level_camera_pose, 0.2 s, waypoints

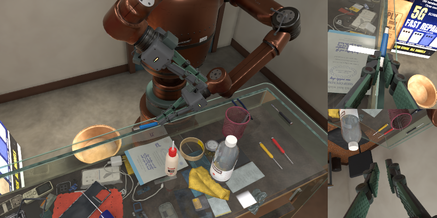R 113 487 581, 77 63 -8, 10 0 100, 17. L 15 791 708, -79 55 -28, -33 0 94, 10. Camera 814, 2 72 69, 100 -3 0
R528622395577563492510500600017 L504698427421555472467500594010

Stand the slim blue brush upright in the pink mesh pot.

L505690427420554473468500595000
